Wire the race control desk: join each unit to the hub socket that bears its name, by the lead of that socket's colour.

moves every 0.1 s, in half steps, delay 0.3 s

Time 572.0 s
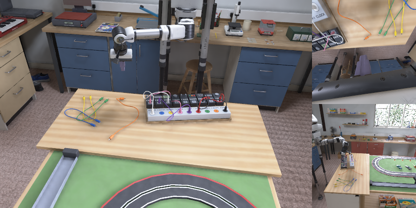C536 R459664552499595531400500495000e544613568

hold
R522500509497500501500
R549502516493500500500
R586502528488498500500
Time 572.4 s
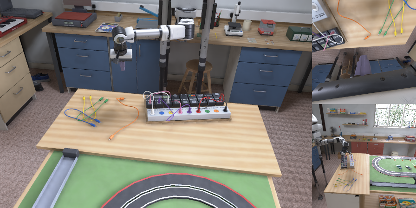C536 R459664552499595531400500495000e544613567

R612500536487498499500
R627502541485498498500
R629502543485498498500
R628504544484498499500
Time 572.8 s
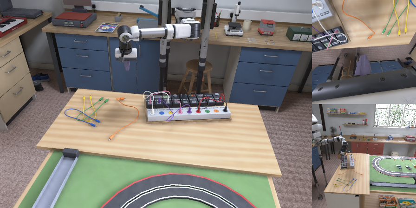C536 R471665556498597525400500494000e562609568

R629504543484498499500
R630508541485500498500e626488566
R632510537485500498500e622496576
R632514535487500499500
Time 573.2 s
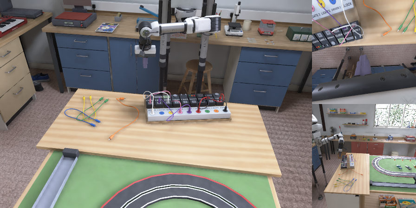C536 R496665564498599514400499493000e589603578

R631518532487498499500
R631524527488498497500
R631526525488498497500
R633528521489500498500
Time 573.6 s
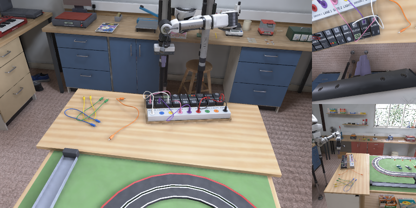C536 R522668572499600503400499492000e614603595

R631532520489500498500e583536639
R630536518492500497500e570544640
R628540514492500497500
R627544511492500497500
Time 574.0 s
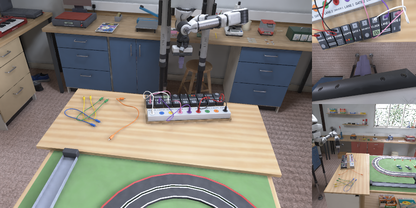C536 R549673576500600495400499492000e633608621

R626550510492500497500
R621560509491500499500
R612572509491500499500
R588592506492500497500
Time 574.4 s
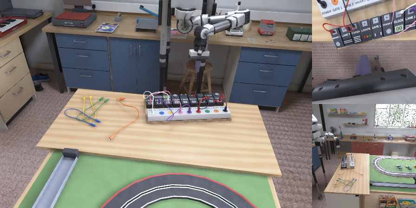C536 R574682579501599489400500492000e642617649

R562608499
R533614492
R512606489
R502578485
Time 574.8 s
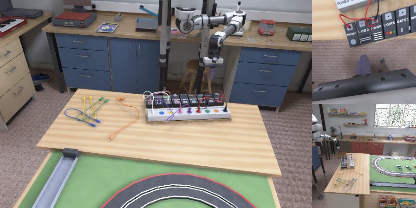C536 R595698580501599483400500492000e642628666

R500548481
R501522475
R502506471
R506500464500504500500
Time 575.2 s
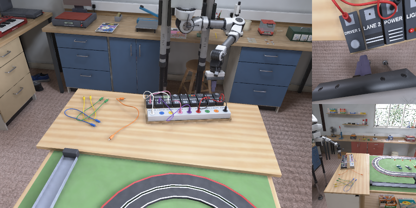C536 R598716578501599483400500492000e643637662

R513498449496508500500e501508472
R516498440494510499500e499508467
R515496438493510500500
R515496438493510500500
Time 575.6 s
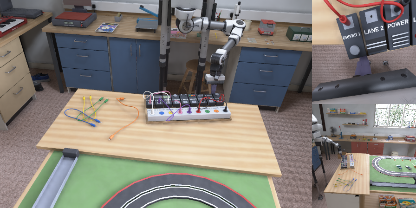C536 R598718574501599485400500493000e643638657

R514496440493510500500
R512496439493510500500
R510496438491510499500
R509496440491510499500
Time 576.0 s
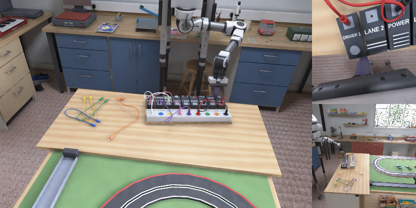C536 R601718566500599486400500500000e643638651

R507496439491510499500
R507496439490510501500
R506496438490510501500
R505498439490510501500
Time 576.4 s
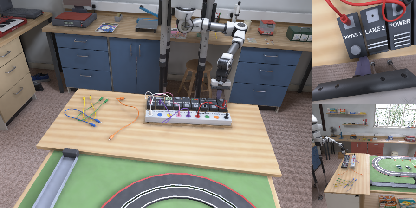C536 R603718558499599486400500506000e642638644

R504496441493510500500
R501496453
R497494470492504502500
R497492493
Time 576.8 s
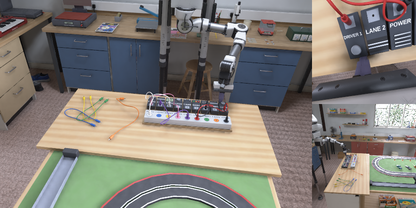C536 R605719550498599486401500513000e641639638

R499486509
R502468523496500500500
R505442529
R503410521
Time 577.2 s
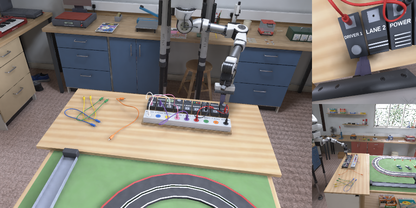C536 R605718547497599484401500515000e641638639

R501388510e502448520
R500378500
R499382494
R498404492
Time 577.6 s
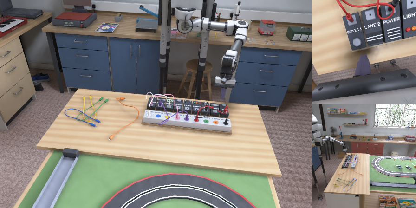C536 R606704552498598483401500515000e642630645

R499436490
R498468492
hold
hold
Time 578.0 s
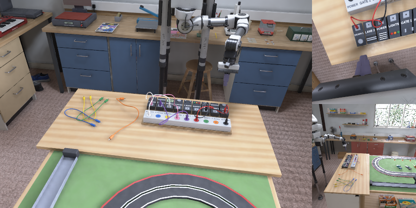C536 R606683551498598482401500515000e642620645

hold
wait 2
R503500499
hold
hold
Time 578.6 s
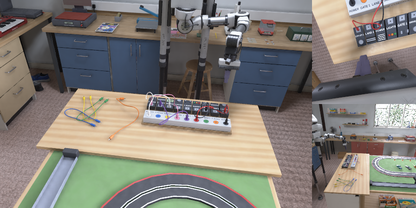C536 R605681550498598483401500515000e641619644

hold
R490478496500500500528
R476456490497502501500
R440436475492506502500
R407436461487510502500
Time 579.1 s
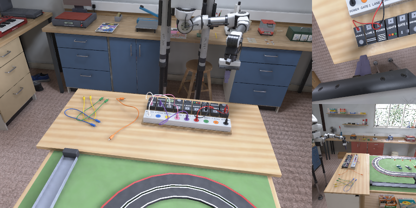C536 R606680550498598483401500515000e641619644

R379446448485512502500
R369464445483514504500
R368478444482514506500
R368484444485514505500
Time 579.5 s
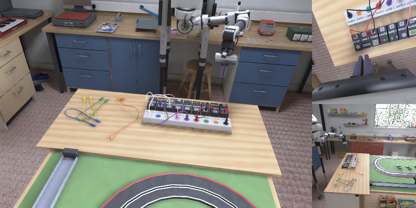C536 R592668545496597477402501520020e639613635

R366488443485512505500
R364492442484512507500
R366494443482512506500
R366496443484512507500
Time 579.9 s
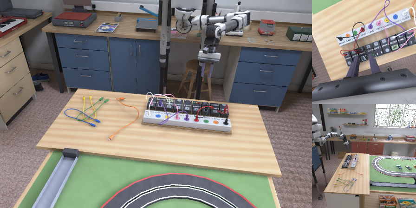C536 R565664534490594468404500529028e632611617

R365498444485510505500
R366500443485510505500
R366502443484510507500
R369504442484510507500
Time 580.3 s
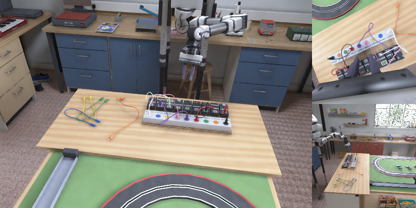C536 R538662522484590459407500536028e619611598

R369510442486508508500
R369516442486508508500
R373532442486506508500
R377548445487506506500
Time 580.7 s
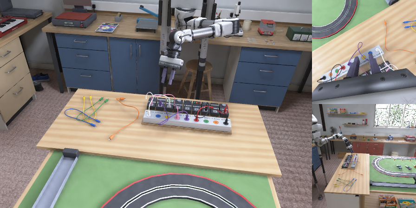C536 R511663511477584452410500543028e602613582

R385566447487502506500
R392578450487500506500
R400588452487500506500
R405594453488500504500
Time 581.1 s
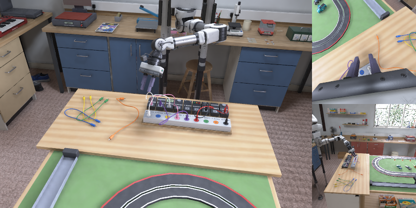C536 R485670500471579446412500547028e581621570

R413602455490500505500
R419608459491500504500
R437610465493500503500
R454604471
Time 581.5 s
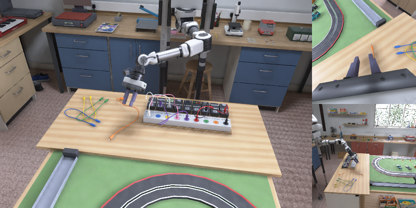C536 R464687491468573440412500547028e562634565

R478582479
R493556489
R501530494
hold
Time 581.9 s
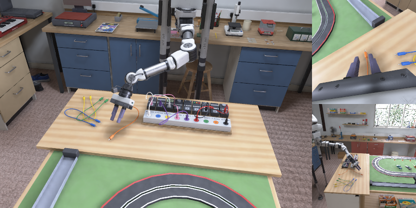C536 R452708485467571438412500547028e547647566

hold
R503500499
hold
hold
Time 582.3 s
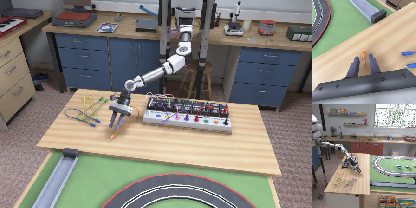C536 R451713484467571437412500547028e545649567

hold
R493514481
R485530463500498500500
R484538464
R489534479
R496524491
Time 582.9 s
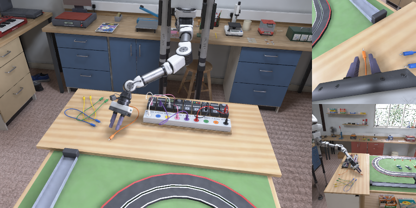C536 R451715481467571437412500547028e541651568

R499518497
R500516500
R500512500
hold
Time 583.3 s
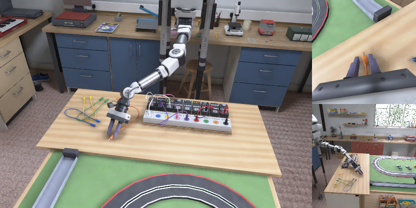C536 R449721477467571437411500546028e535654569

hold
hold
R500502500501500498472
hold
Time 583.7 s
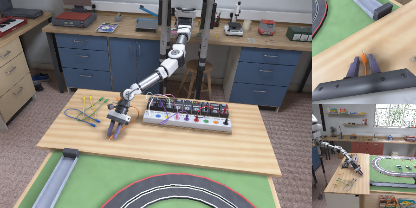C536 R449722477467570437411500546028e535655570

hold
hold
hold
hold
hold
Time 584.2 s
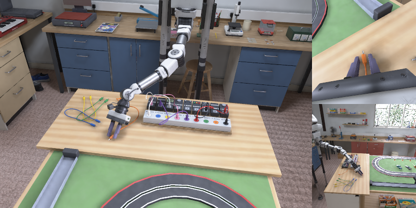C536 R448722478467571438411500546012e534655570

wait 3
R501490498
R501476498
R501454503
R503442511500498500500
